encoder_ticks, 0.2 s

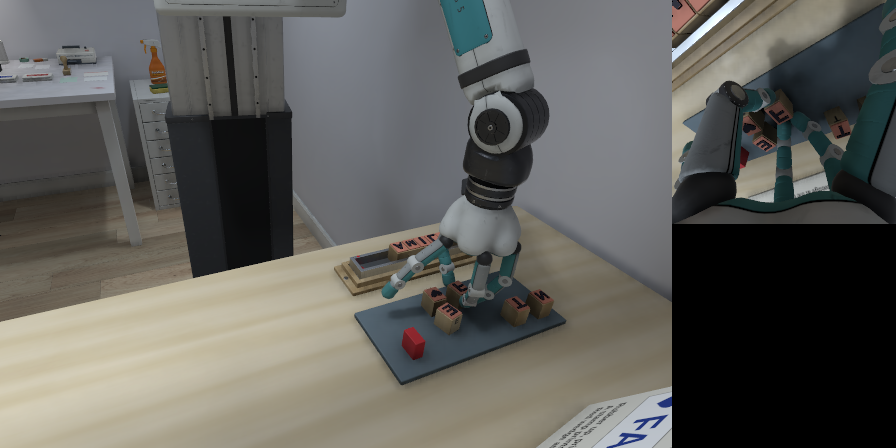R joints -30 71 78 0 32 14, 575 294 39, 0 -1 -100, 96 28 -1, 25, tips 0 -29 147, 111 -36 130, 9 14 147, -9 13 148, -111 -36 130. Torso joints 868. Camera 995 -22 441, -82 23 -52, 25 97 4
1710,2852,2931,2045,2412,2203,25,0,-29,147,111,-36,130,9,14,147,-9,13,148,-111,-36,130,868

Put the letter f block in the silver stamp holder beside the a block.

1710,2852,2931,2045,2412,2203,21,0,-28,147,112,-36,129,8,11,147,-8,11,147,-112,-36,129,868
